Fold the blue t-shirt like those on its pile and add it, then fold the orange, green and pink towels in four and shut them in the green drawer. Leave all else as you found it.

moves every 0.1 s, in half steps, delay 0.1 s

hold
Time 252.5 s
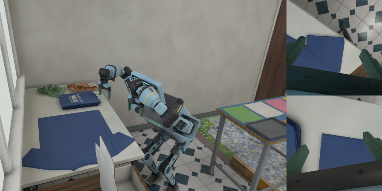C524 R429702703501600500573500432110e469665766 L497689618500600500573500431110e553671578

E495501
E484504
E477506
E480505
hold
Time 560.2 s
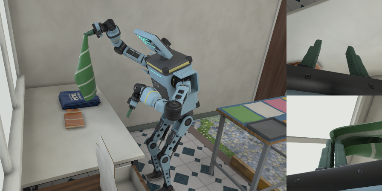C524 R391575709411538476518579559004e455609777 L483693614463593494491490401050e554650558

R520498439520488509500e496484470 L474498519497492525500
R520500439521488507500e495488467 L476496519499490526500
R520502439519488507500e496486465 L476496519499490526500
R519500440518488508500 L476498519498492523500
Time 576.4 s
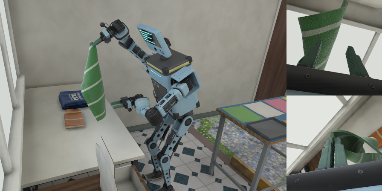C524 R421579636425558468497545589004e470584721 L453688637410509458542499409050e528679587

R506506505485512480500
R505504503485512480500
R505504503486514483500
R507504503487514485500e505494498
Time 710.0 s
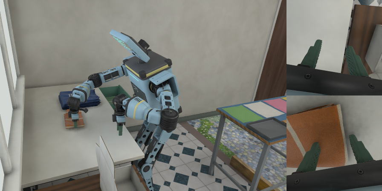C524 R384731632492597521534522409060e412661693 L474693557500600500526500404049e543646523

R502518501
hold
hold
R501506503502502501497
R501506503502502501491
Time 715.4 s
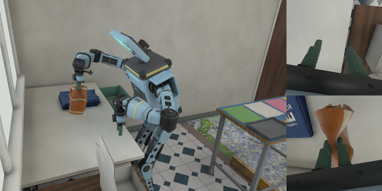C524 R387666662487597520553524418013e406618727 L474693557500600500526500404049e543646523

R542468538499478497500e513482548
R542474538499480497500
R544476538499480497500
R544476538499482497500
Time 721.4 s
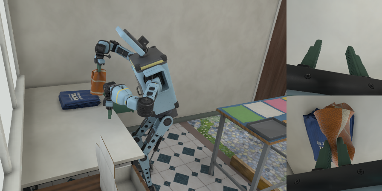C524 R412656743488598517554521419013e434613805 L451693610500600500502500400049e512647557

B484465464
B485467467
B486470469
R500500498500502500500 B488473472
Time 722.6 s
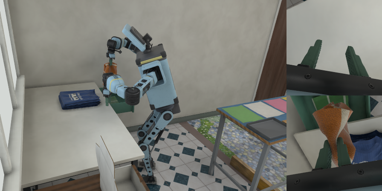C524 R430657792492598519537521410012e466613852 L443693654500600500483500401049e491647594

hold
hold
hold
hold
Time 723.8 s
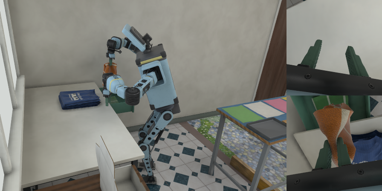C524 R430657792492598519537521410012e466613852 L443693654500600500483500401049e491647594

hold
hold
hold
hold
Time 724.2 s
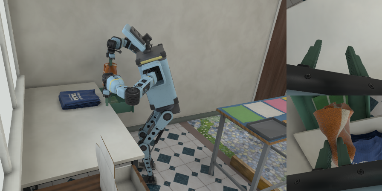C524 R430657792492598519537521410012e466613852 L443693654500600500483500401049e491647594

hold
hold
hold
hold
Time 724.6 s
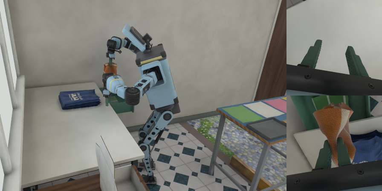C524 R430657792492598519537521410012e466613852 L443693654500600500483500401049e491647594

hold
hold
hold
hold
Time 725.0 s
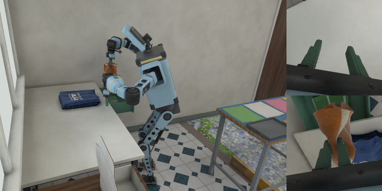C524 R430657792492598519537521410012e466613852 L443693654500600500483500401049e491647594

hold
hold
hold
hold
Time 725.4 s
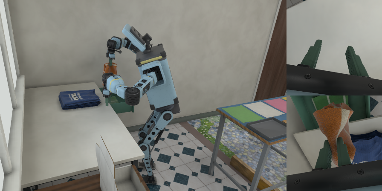C524 R430657792492598519537521410012e466613852 L443693654500600500483500401049e491647594

hold
hold
hold
hold
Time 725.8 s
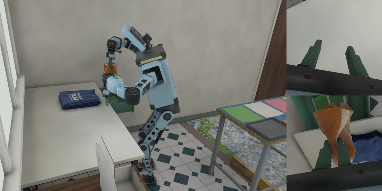C524 R430657792492598519537521410012e466613852 L443693654500600500483500401049e491647594

hold
hold
hold
hold
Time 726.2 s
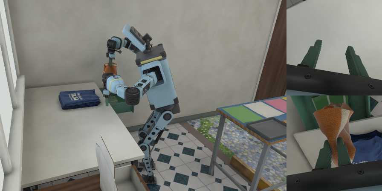C524 R430657792492598519537521410012e466613852 L443693654500600500483500401049e491647594

hold
hold
hold
hold
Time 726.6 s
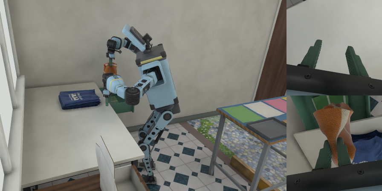C524 R430657792492598519537521410012e466613852 L443693654500600500483500401049e491647594

hold
hold
hold
hold
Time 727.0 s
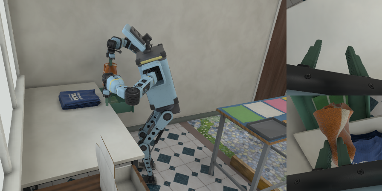C524 R430657792492598519537521410012e466613852 L443693654500600500483500401049e491647594

hold
hold
hold
hold
hold
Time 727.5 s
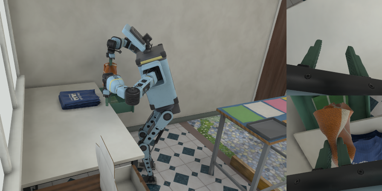C524 R430657792492598519537521410012e466613852 L443693654500600500483500401049e491647594

hold
hold
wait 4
R502508512
R502516526500500500500
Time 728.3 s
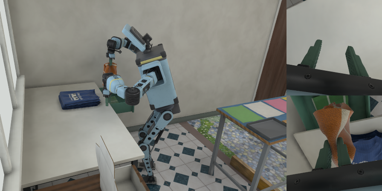C524 R430657792492598519537521410012e466613852 L443693654500600500483500401049e491647594

R502528542500498500500
R502536550502498500500
R502540554502498500500
R500540554502496502500
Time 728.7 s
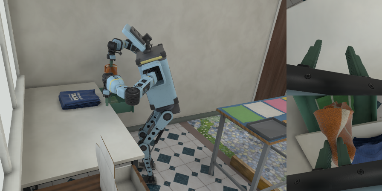C524 R430663801491598520539522410012e471617858 L443693654500600500483500401049e491647594

R498542554
R494542554502498500500
R492542554502498500500
R490542552
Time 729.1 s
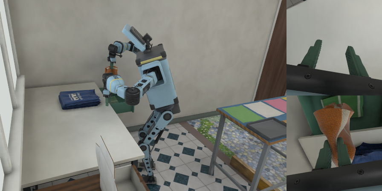C524 R429672813491597520541522412012e478623865 L443693654500600500483500401049e491647594

R488542552e530516520
R486542550e526514516
R484542550502500502500e524514514
R482544550
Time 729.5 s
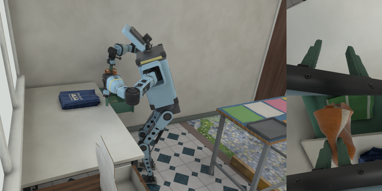C524 R426681824490597520542523412012e484628869 L443693654500600500483500401049e491647593

R480542550
R480544548502500500500
R480544546
R482546544502500502500
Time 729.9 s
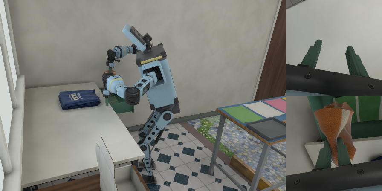C524 R422691834490597521542523412012e488631871 L443693654500600500483500401049e491646594

R482550542
R484554538
R484556534
R486554530
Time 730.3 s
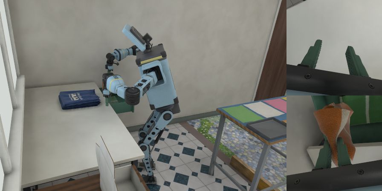C524 R418702843490597521542524412012e489635872 L443693654500600500483500401049e491646594

R488546522
R494534512
R498518504
hold
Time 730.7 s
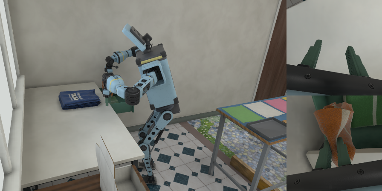C524 R416712847490597521542524412012e488638871 L443693654500600500483500401049e491646594

hold
R500498500
hold
R500498500502500500500
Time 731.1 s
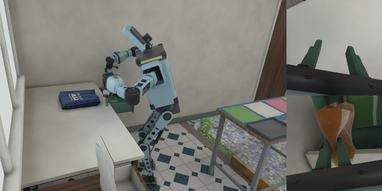C524 R416712847490597521542524412012e488638871 L443693654500600500483500401049e491646594

hold
hold
hold
hold
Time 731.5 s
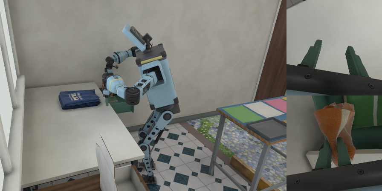C524 R416712847490597522542524413012e488638871 L443693654500600500483500401049e491646594

hold
hold
hold
R500510502
R502520502502500502500
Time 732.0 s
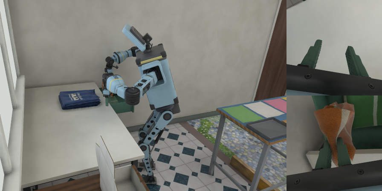C524 R416712847490597522542524413012e488638871 L443693654500600500483500401049e491646594

R504532500504500502500
R506540496504500502500e494504498
R508540488506500502500
R510532482508500504500
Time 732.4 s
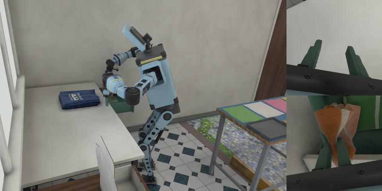C524 R418719846489596524542526413012e487639871 L443693654500600500483500401049e491646594

R512528474506500504500
R516528470506500502500
R516526468506500502500
R516528468506500502500
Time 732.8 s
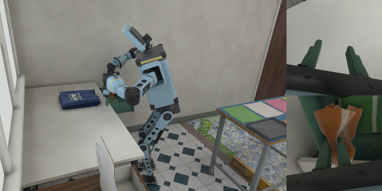C524 R420725841487595528541531415012e484642869 L443693654500600500483500401049e491647594

R514528470506500502500
R514528472506500504500
R512528472506500504500
R514528470508500502500
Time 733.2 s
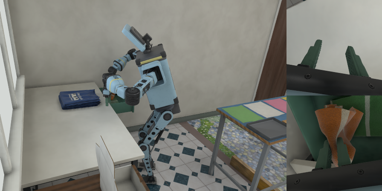C524 R424731834484594532541535416012e481645867 L443693654500600500483500401049e491647593

R514528470508500502500
R514530472506500504500
R512530472506500504500e476514480
R514530472508500504500
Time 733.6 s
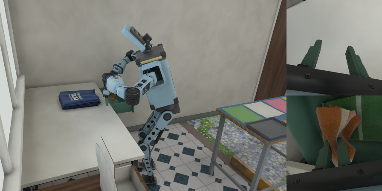C524 R427738828482592536540540418012e476649864 L443693654500600500483500401049e491647594

R512528472508500504500
R514532472508500502500
R512530472508500504500
R512530472508500504500
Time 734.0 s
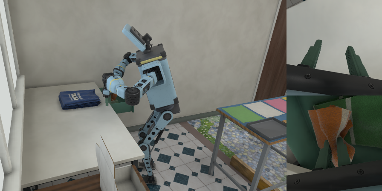C524 R429744822480589541539545420012e471653858 L443693654500600500483500401049e491646594

R512530474508500504500
R514532474510500504500
R514530474510500504500
R512530472508500504500
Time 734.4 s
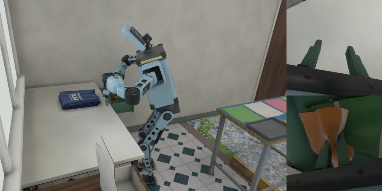C524 R432751816478586546538551423012e467659852 L443693654500600500483500401049e491646594

R512530472508500504500
R512528472508500504500e480526464
R510522478506500502500
R508516484504500502500
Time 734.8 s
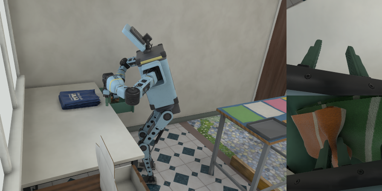C524 R435757810475583551536556426012e463666845 L443693654500600500483500401049e491647594

R504508492
R502504496
R500500500
R500500500502500500500
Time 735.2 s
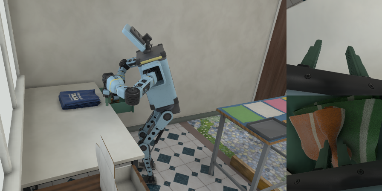C524 R436759809475582552536557426012e462668842 L443693654500600500483500401049e491647594

hold
hold
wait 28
R502500496
R504502492
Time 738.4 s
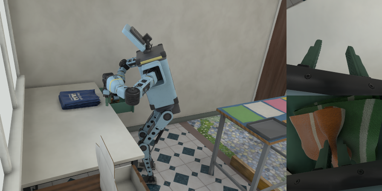C524 R436759809475582552536558427012e462668842 L443693654500600500483500401049e491647594

R508504486
R510504484
R510504482502500502500
R510506484
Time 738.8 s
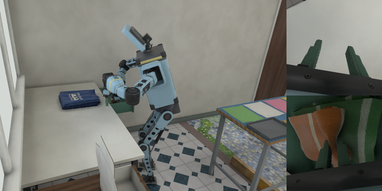C524 R437759806475581552536558427012e461670840 L443693654500600500483500401049e491647594

R508506486
R504502490
R502500494
hold
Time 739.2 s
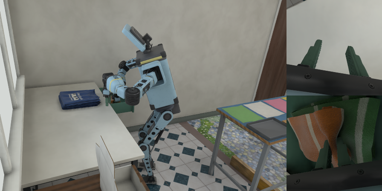C524 R439760803474581553535559427012e461672838 L443693654500600500483500401049e491647594

hold
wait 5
R500500500500502500510
R500498500502502500516
R502498500
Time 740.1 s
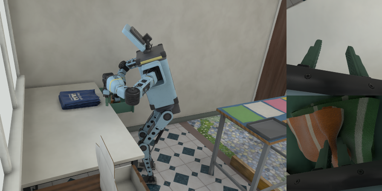C524 R439760803475581553535558427018e461672838 L443693654500600500483500401049e491647594

R502498498
hold
hold
hold
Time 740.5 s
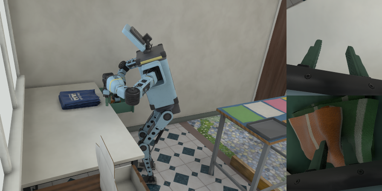C524 R439760803475581554535559427028e460672837 L443693654500600500483500401049e491647594

hold
R504494488494500496504
R510486476486498494510
R514472466478498492500e500476518
R516460464474500488503
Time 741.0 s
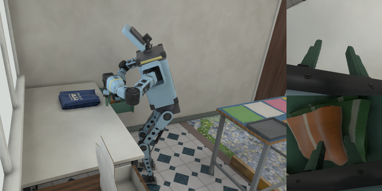C524 R441758799477585548537553424038e461671838 L443693654500600500483500401049e491647594

R512450468474500488500
R510444476476500488500
R508440486480500490500
R504438492482500492504
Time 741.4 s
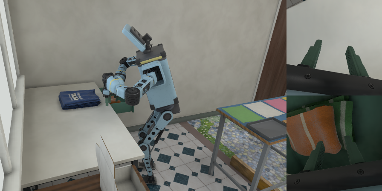C524 R443747793485594531541535416041e462664845 L443693654500600500483500401049e491647594

R502438494484500492500
R500436496484500492500e512458528
R498436498486500494500
R494438500488500494503
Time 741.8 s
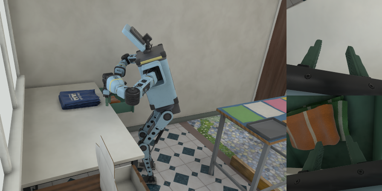C524 R444733792490598520543522412045e465656852 L443693654500600500483500401049e491647594

R492438502490500494500
R490438502492500496500
R490438504492500496500
R488436504492500496500
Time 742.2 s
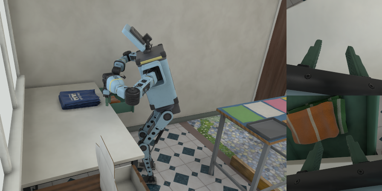C524 R442719793494599513543514411048e468649857 L443693654500600500483500401049e491647593

R488436506492500496500e512464514
R490440506494500496500
R492452504494500498500
R494466502496500498500
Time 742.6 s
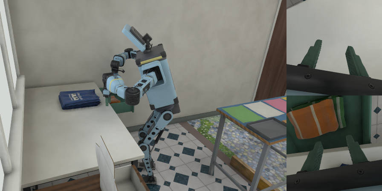C524 R440706794496600507544508410048e471642861 L443693654500600500483500401049e491647594

R496482502
hold
R500500500
hold
R500500502
R506504514498500502500
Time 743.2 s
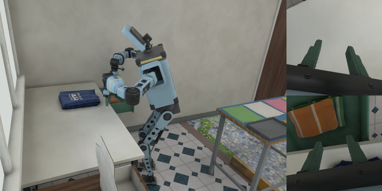C524 R439703794497600506544507410048e472640861 L443693654500600500483500401049e491647594

R516510528496500502500
R526516546494500504500
R530520558494500506500
R532522564492500506500
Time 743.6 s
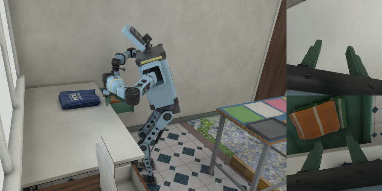C524 R442705800495600503544505410048e479641867 L443693654500600500483500401049e491647594

R532526564492500506500
R528528564492500506500
R526530564492500506500
R524530566494500508500
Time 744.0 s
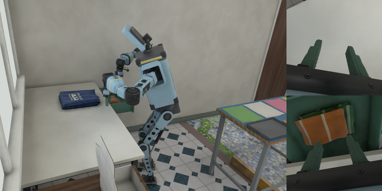C524 R448710813491600497544501410048e499641876 L443693654500600500483500401049e491647593

R524532566494500510500
R522536564496500510500
R518540562496500510500
R514542562496500510500
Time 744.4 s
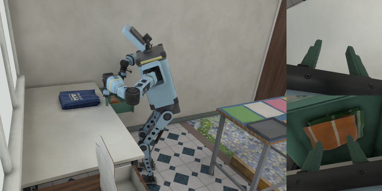C524 R453717827485599492543500410048e518639879 L443693654500600500483500401049e491647593

R514540560496500508500
R510534548496500508500
R506526534498502506500
R502514518
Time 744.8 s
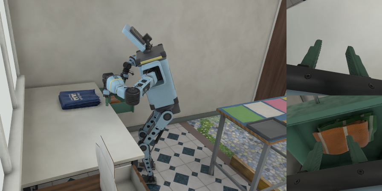C524 R456726839478597489544499410048e528636879 L443693654500600500483500401049e491647593

hold
hold
hold
R494500486502500498500
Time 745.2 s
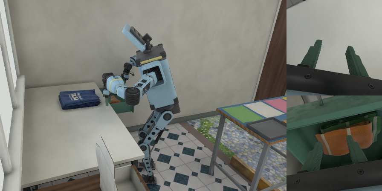C524 R456728841477597489543500410048e529636879 L443693654500600500483500401049e491647594

R488500470506500496500
R480500454510500494500
R476500442512500492500
R474502436514500492500
